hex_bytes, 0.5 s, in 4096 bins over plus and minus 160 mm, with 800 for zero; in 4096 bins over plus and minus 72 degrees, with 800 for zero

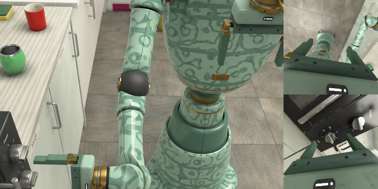R -218 663 430, -100 -2 0, 2 -96 28, 97. L 233 397 548, 0 100 0, -100 0 0, 110. Camera 722, 1 67 74, 100 -2 0

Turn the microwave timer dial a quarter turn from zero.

76A9205968038028020008007FF800800800800000
